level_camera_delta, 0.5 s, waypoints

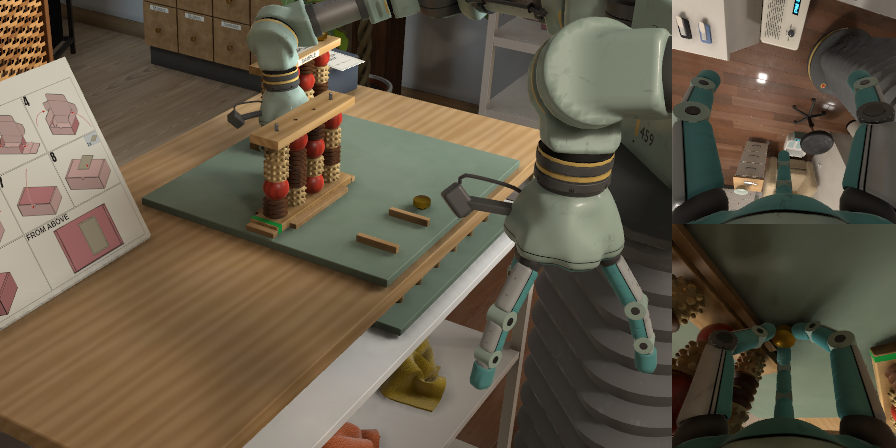R -47 793 1644, 14 99 -9, 3 9 100, 22, tips 0 -19 146, 16 9 146, -17 10 146. L 198 516 760, 0 100 0, -19 0 98, 142, tips 0 82 147, 71 -41 147, -71 -41 147. Base. Camera 826, 2 48 88, 100 -3 0

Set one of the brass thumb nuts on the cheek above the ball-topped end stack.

R491430505500500500486t500510495i489494494m513492493 L500500500 B500500500
